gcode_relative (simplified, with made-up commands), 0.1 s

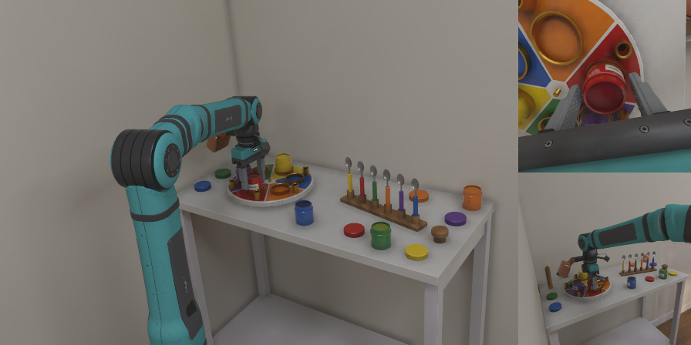R 569 -217 918, 0 0 -100, -69 72 0, 64. Base. Camera -1040 -204 1690, 91 -2 -42, -7 -99 -11

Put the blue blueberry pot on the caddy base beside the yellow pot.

G91 G1 X-0.5 Y-0.7 Z15.8
